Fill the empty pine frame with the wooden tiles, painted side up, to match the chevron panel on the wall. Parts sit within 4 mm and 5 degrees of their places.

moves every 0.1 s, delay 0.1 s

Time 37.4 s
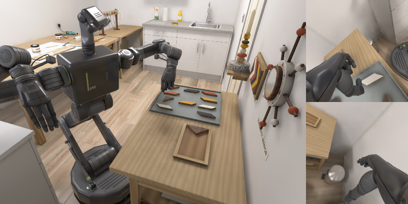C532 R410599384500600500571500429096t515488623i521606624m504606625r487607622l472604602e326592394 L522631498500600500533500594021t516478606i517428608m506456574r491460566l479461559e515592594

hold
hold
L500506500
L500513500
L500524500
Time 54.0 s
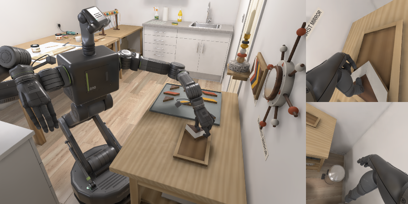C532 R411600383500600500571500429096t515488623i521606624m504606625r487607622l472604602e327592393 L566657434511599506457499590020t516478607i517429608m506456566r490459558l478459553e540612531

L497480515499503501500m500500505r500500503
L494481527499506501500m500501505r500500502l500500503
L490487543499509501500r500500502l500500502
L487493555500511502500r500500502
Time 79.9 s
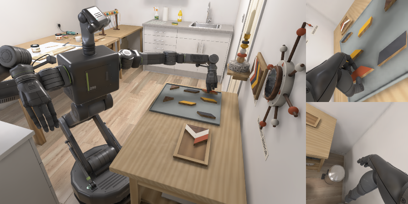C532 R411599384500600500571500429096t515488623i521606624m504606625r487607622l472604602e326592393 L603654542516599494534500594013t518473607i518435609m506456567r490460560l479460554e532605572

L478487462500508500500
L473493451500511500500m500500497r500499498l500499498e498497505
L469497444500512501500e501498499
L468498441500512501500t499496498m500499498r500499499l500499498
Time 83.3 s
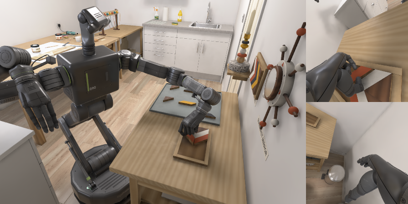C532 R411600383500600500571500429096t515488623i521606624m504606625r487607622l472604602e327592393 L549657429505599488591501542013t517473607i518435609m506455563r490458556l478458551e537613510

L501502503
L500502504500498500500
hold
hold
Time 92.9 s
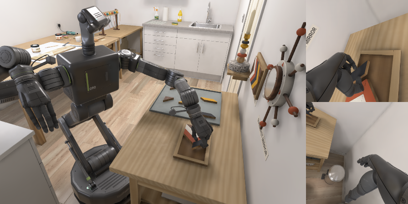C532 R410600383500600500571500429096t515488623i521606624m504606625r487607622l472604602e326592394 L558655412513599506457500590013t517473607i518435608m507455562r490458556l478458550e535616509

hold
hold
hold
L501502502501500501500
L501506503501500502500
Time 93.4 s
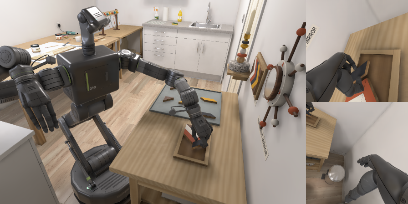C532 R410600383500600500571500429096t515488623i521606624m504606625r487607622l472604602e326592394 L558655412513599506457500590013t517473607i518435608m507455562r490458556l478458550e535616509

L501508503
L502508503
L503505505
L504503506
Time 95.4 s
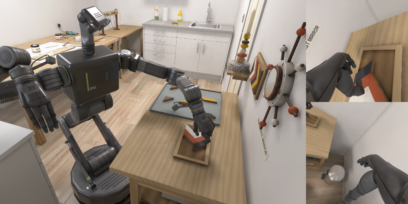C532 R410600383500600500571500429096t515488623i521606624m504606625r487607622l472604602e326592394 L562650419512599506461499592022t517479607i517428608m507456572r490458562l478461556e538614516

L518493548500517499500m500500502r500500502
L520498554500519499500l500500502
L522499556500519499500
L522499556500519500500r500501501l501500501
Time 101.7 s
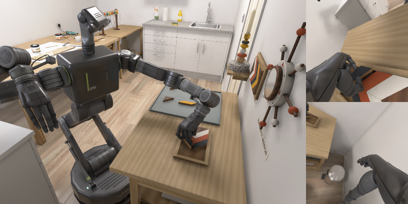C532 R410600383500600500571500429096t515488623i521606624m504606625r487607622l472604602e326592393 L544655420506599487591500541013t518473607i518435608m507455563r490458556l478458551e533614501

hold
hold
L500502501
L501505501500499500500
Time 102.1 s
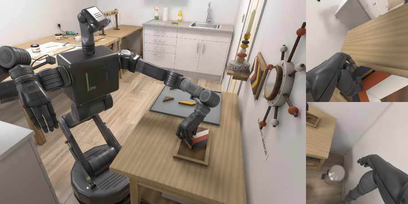C532 R410600383500600500571500429096t515488623i521606624m504606625r487607622l472604602e326592393 L545655420506599487591500541013t518473607i518435608m507455563r490458556l478458551e533614502

L502506500
L503504499
L503503499
L502502500
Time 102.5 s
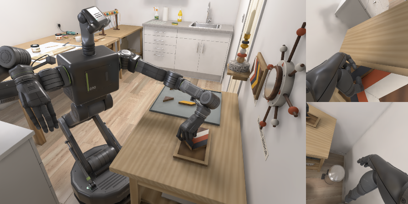C532 R410600383500600500571500429096t515488623i521606624m504606625r487607622l472604602e326592393 L546657420506599487591500542013t518473607i518435608m507455563r490458556l478458551e532615500

L501502501
L500502502500499500500
L501502503500498500500
L501501504
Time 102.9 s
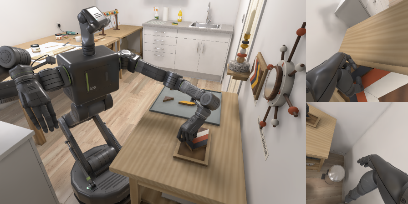C532 R410600383500600500571500429096t515488623i521606624m504606625r487607622l472604602e326592393 L546659420506599488590500543013t518473607i518435608m507455563r490458556l478458551e532615501

hold
L500499502500499500500
hold
hold
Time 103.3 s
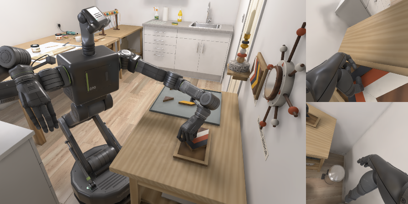C532 R410600383500600500571500429096t515488623i521606624m504606625r487607622l472604602e326592393 L546659420506599488590500544013t518473607i518435608m507455563r490458556l478458551e533616502

L500499502t500497499i500505498
L500500502t500499500i500502500
Lt500501500i500499500
L500498501t500502500i500498500
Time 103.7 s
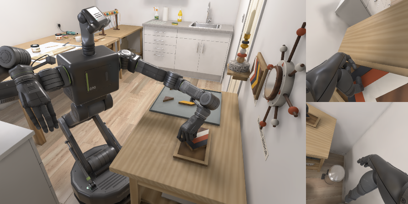C532 R410600383500600500571500429096t515488623i521606624m504606625r487607622l472604602e326592393 L546659421506599488590500544014t518473607i518435608m507455563r490458556l478458551e533616502

L500494501t500503500i500497500
L500489501t499505500i499494500m500501505r500502503l500500502
L500484503m500500506r500502506l500501503
L501481506500499500500i499497499m500500506r500501505l501503504
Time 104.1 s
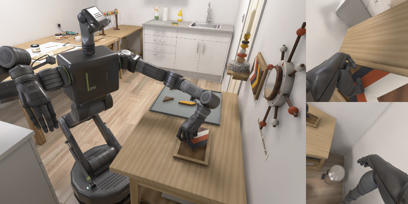C532 R410600383500600500571500429096t515488623i521606624m504606625r487607622l472604602e326592393 L546656421506599488590500544021t517478607i517429608m507456567r490460559l478459553e533615502

L503480516500496500500m500500506l501502505
L506482529501493501500r500500502l500500503e514497534
L509488545501489501500m500501503r500500502l501500503e517501552
L511493556502486502500r500500502l501500502e515503564
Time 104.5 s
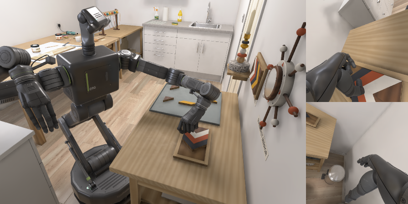C532 R410600383500600500571500429096t515488623i521606624m504606625r487607622l472604602e327592393 L548649431507599489585500552022t517479607i517428608m507456573r490460563l478461558e538614515

L512497564502484502500m500500501r500500502
L512499566502483502500r500500502l500500501
L512500567503483502500r500500502
L512499567503484503500
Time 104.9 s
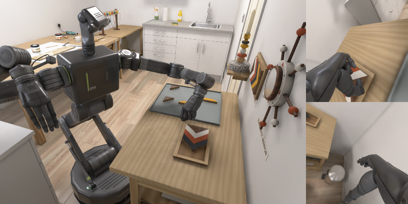C532 R411600383500600500571500429096t515488623i521606624m504606625r487607622l472604602e326592394 L552649457507600494571500570022t517479607i517428608m507456574r490460565l479461559e539615543

L512499566502484503500
L513499566502483503500
L513499566502483503500
L513500566502484503500
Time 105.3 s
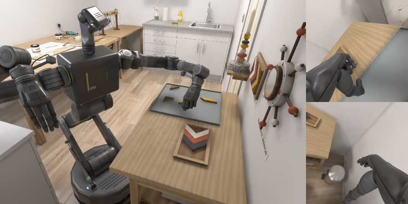C532 R411600383500600500571500429096t515488623i521606624m504606625r487607622l472604602e326592394 L556649483504600497554500584022t517479607i517428608m507456574r490460566l478461559e532609569

L512503563502485503500
L511507558502485503500
L509513545501488502500
L506517530501492501500
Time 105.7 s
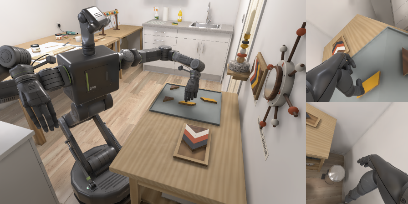C532 R410599384500600500571500429096t515488623i521606624m504606625r487607622l472604602e326592394 L559651506500600499536500593022t517479607i517428608m507456574r490460566l478461559e522599587

L503520515
L502519506
L500516501500500500500
L500511499
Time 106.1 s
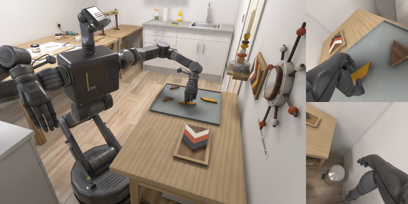C532 R411599384500600500571500429096t515488623i521606624m504606625r487607622l472604602e326592394 L560659511500600500533500595022t517479607i517428608m507456574r490460566l478461559e521597589

L499506499
L500502499
hold
hold
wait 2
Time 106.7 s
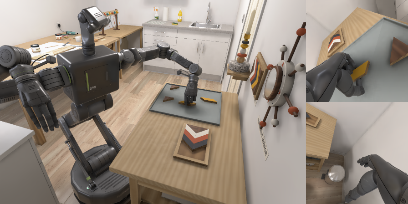C532 R411599384500600500571500429096t515488623i521606624m504606625r487607622l472604602e327592393 L560661510500600500533500595022t517479607i517428608m507456574r490460566l478461559e521598588

L499499498
hold
L500499498
hold
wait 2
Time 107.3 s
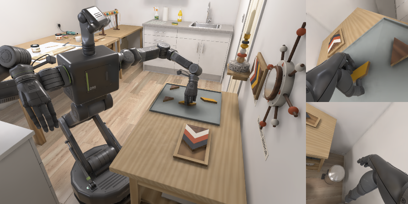C532 R411599384500600500571500429096t515488623i521606624m504606625r487607622l472604602e326592393 L560661510500600500533500595022t517479607i517428608m507456574r490460566l478461559e521598588

Lt501494499i501505500
hold
Li500505500
Lt500498500i500505500
Li501505500
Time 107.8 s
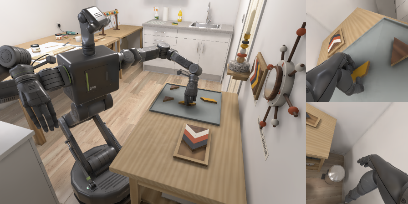C532 R411599384500600500571500429096t515488623i521606624m504606625r487607622l472604602e326592393 L560661510500600500533500595013t518473606i517434608m507456574r490460566l478461559e521598588

Lt499503500i500501500
Lt499499499i500502499m500500499r500500499l500500499
Lt500497498i500503498m500500497r500500497l501500497
L500498500t501495499i501505498
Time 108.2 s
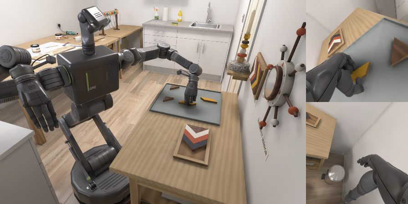C532 R411599384500600500571500429096t515488623i521606624m504606625r487607622l472604602e326592393 L560661510500600500533500595014t517474606i517435608m507456573r490460565l478461558e521598588

L499495500m500500497r500500497l501499497
L499489499t500496499m500500497r500500497
L500484497t499496498m500500497l500500498
L500481491500498500500m500500497r500500497l500500498
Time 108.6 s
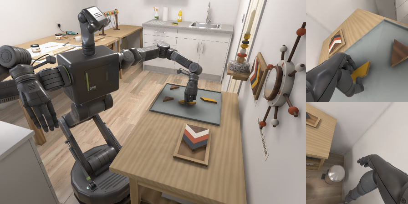C532 R411599384500600500571500429096t515488623i521606624m504606625r487607622l472604602e326592393 L559657510500600500533500595013t518474607i518435608m507456569r490460561l479460555e521597588

L499481481500496501500
L498484467500493501500m500500497r500499497l500499498
L497491454501490500500
L496495443500488500500m500500497r500499498l500499498e519520470
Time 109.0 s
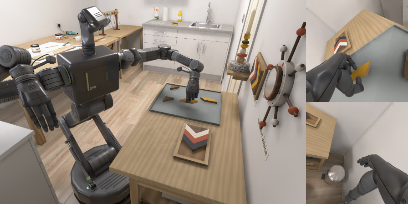C532 R410599384500600500571500429096t515488623i521606624m504606625r487607622l472604602e326592393 L559651498499600500524500597013t517473607i518435608m507456565r490459558l478459553e525602583

L496498439500487500500
L496498436500487500500
L495500436500487501500m500499499r500499499l500499499
L495499437500486501500
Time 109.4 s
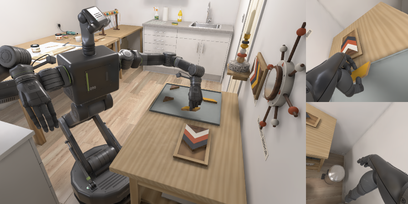C532 R411599384500600500571500429096t515488623i521606624m504606625r487607622l472604602e327592393 L559651473499600501507500600013t517473607i518435608m507456563r490458557l478459551e533610567

L496499439500486500500
L496499438499486500500
L496500438499487500500e508506446
L495500437500487500500
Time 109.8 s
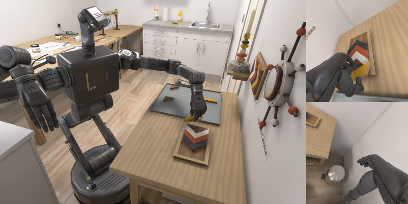C532 R411600383500600500571500429096t515488623i521606624m504606625r487607622l472604602e327592393 L558651448497600500489500599014t517473607i518435608m507455563r490458556l478458551e539615547

L496499439500486500500
L496501439500486500500
L496501438499486500500
L496503441499487500500
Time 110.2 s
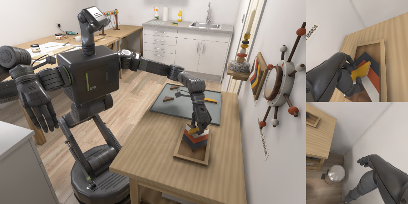C532 R411600383500600500571500429096t515488623i521606624m504606625r487607622l472604602e327592393 L557651424497600500471499596014t517473607i518435608m507455563r490458556l478458551e539616523

L496505446499488500500
L497506457500490500500
L498506472500493500500
L500506486
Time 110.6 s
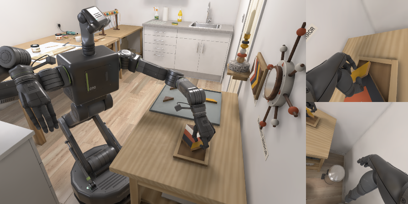C532 R410600383500600500571500429096t515488623i521606624m504606625r487607622l472604602e326592393 L556653405496600499458499591014t517473607i518435608m507455563r490458556l478458551e534615504

L501505496
L501503500
hold
hold
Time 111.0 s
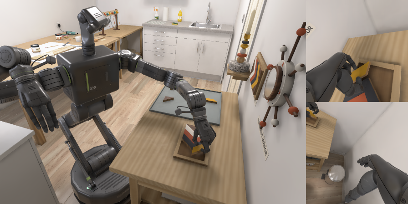C532 R411600383500600500571500429096t515488623i521606624m504606625r487607622l472604602e326592393 L557655404497600499457499590014t517473607i518435608m507455563r490458556l478458551e533616503

hold
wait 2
L501499503
hold
L500499503
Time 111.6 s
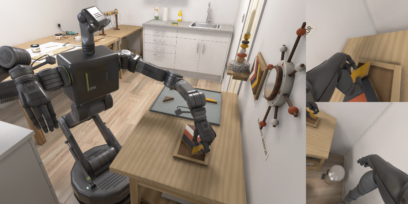C532 R410600383500600500571500429096t515488623i521606624m504606625r487607622l472604602e326592394 L557655404497600499457499590014t517473607i518435608m507455563r490458556l478458551e533616503

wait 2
L500498501
L500499501
L500502501500499500500
L500506502
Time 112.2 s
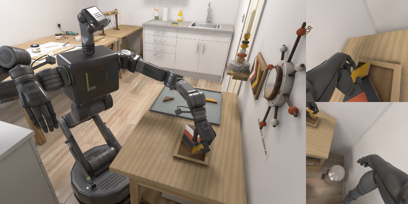C532 R410600383500600500571500429096t515488623i521606624m504606625r487607622l472604602e326592394 L557655404497600499457499590014t517473607i518435608m507455563r490458556l478458551e533616503

L500506504500499500500
L499504504
L499502504
L499502503
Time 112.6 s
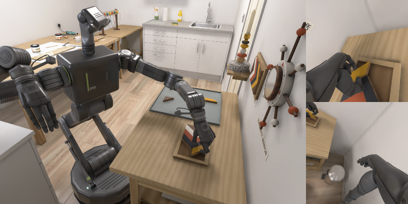C532 R411600383500600500571500429096t515488623i521606624m504606625r487607622l472604602e326592394 L556657405497600499456499590014t517473607i518435608m507455563r490458556l478458551e533617504

L500502502
L500502501
L501502501
hold
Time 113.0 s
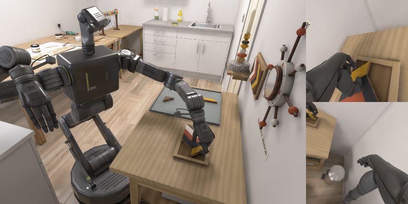C532 R410600383500600500571500429096t515488623i521606624m504606625r487607622l472604602e326592394 L556659405497600499456499590014t517473607i518435608m507455563r490458556l478458551e533618505

L501500501
hold
hold
hold
Lt500498498i501503499r500499500
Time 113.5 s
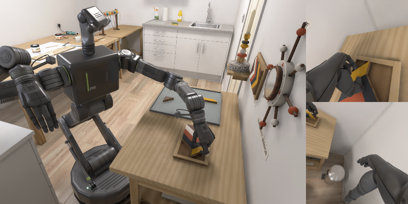C532 R410600383500600500571500429096t515488623i521606624m504606625r487607622l472604602e326592394 L557659405497600499456499590014t517473607i518435608m507455563r490458556l478458551e533618504

Lt500499500i500501500r500499500
Lt500501500i500499500r500501500
Lt500502500i500498500r500501500
L500495501t500503500i500497500
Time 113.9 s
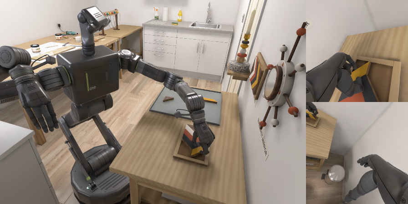C532 R410600383500600500571500429096t515488623i521606624m504606625r487607622l472604602e326592394 L557659405497600499456499590015t517474607i518434608m507455563r490458556l478458551e533618504

L500490502t499505500i499494499m500501505r500501504l501502503
L501484503500499500500m500501506l500501503e503490502
L502481506500497500500m500500506r500501507l501502506
L506479514499492500500t500500499m500500506l500501504
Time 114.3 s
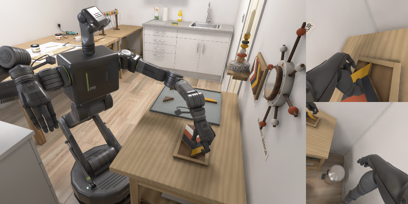C532 R410600383500600500571500429096t515488623i521606624m504606625r487607622l472604602e326592394 L557654406497600499454499589022t516479607i517428607m507456569r490459561l478460554e534615505

L510482525500486500500m500500505r500500504
L516487540500477500500l500500502
L520493551500471500500r500500502
L523498557500467500500
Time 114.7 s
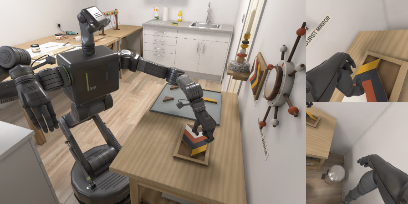C532 R410600383500600500571500429096t515488623i521606624m504606625r487607622l472604602e326592394 L562649420497600498432500573022t517479606i517428607m507456573r490460565l478461558e538614517

L524499559501466500500l501500501e508498537
L524499559501465500500e506496534
L524499560501465500500m500500501
L524500561501464500500
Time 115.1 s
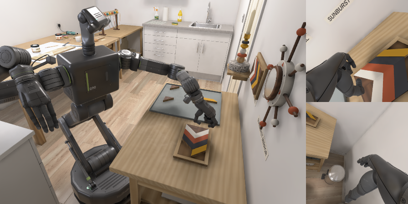C532 R411600383500600500571500429096t515488623i521606624m504606625r487607622l472604602e326592394 L571649443499600497406500533022t517479606i517428607m507456574r490460566l479461559e540613531

L523500560502465500500
L524500560502465500500
L524500560502465500500
L524500560501464500500e500495522
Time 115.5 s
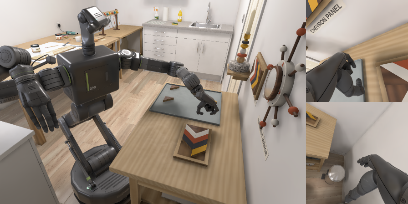C532 R411600383500600500571500429096t515488623i521606624m504606625r487607622l472604602e326592394 L579649467500600498401500487022t517479606i517428607m507456574r490460566l479461559e540613542

L524499560501464500500
L524499560501464501500
L524499559501465501500
L524500558501465501500
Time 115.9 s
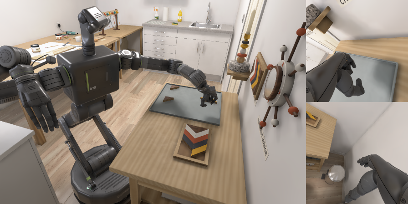C532 R411600383500600500571500429096t515488623i521606624m504606625r487607622l472604602e327592393 L588649491500600499419499441022t517479606i517428607m507456574r490460566l479461559e539612549

L524500559501465500500
L522503557501467500500e498497512
L521506552501470500500e499496509
L516512539501477501500
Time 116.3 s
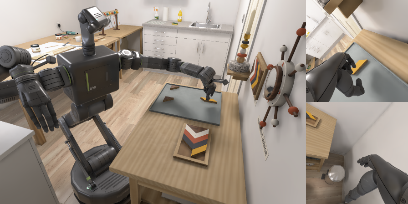C532 R411599383500600500571500429096t515488623i521606624m504606625r487607622l472604602e327592393 L596650514500600500453500412022t517479606i517428607m507456574r490460566l479461559e538611554

L511517526500484500500
L505520514500491500500
L501519506
L500515501
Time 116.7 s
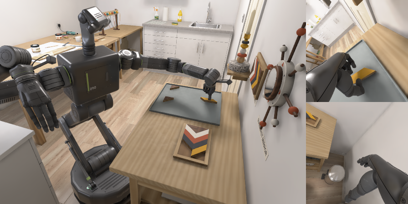C532 R411599383500600500571500429096t515488623i521606624m504606625r487607622l472604602e327593393 L599658521500600500468499405022t517478606i517428607m507456574r490460566l479461559e537613555

L500510500
L499505500
hold
hold
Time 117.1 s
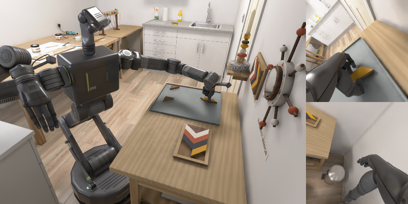C532 R411600383500600500571500429096t515488623i521606624m504606625r487607622l472604602e327593393 L599661521500600500468500405022t517478606i517428607m507456574r490460566l479461559e537614555

hold
L500499500
Lt500497500i500502500
Lt500495500i500505500
hold
Li501505500
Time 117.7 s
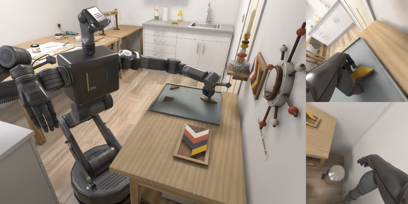C532 R411600383500600500571500429096t515488623i521606624m504606625r487607622l472604602e327593393 L599661521500600500468500405016t517475606i517432607m507456574r490460566l479461559e537614555

Lt501498500i501505500
hold
Lt500501500i500501500
Lt500498499i500502499m500500498r500500498l500500499
L500498500i500503498m500500497r500500497l500500497
